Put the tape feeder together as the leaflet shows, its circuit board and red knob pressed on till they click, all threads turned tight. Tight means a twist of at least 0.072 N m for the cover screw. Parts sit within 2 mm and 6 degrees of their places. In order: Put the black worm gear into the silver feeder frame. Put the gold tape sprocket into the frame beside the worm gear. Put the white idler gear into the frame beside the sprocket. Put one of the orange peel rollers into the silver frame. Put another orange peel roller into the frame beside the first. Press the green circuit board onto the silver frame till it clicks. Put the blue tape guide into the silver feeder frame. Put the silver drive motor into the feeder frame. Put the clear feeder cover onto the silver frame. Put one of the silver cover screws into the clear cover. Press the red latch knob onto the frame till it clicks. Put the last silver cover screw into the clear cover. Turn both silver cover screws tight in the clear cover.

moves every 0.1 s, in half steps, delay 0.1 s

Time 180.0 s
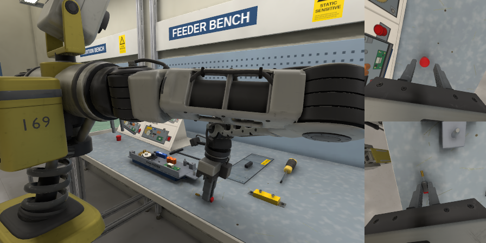C511 R518580385486598510556500583015e545504314 L407569536513598488433500426045e366501480

R498446504
R489420516500502500500
R473406533500504500500
R450428560498504500500
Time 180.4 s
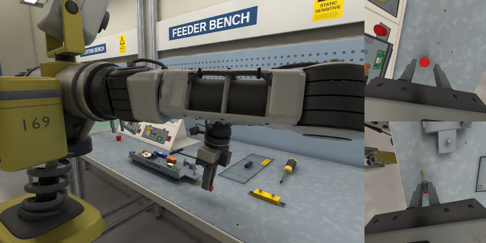C511 R517569387486598510557500582015e544503313 L407569536513598488433500426045e366501480

R431462586498506502500e542452641
R421486601500506502500e531450663
R417496601502508500500e509462668
R415500601502508500500e491470662
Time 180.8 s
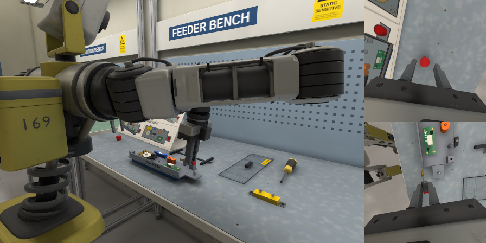C511 R503559403486599510560501580015e552493339 L407569536513599488433500426045e366500480

R417500601502508502500
R417500603502506502500
R419506601502506500500
R425524592502506500500
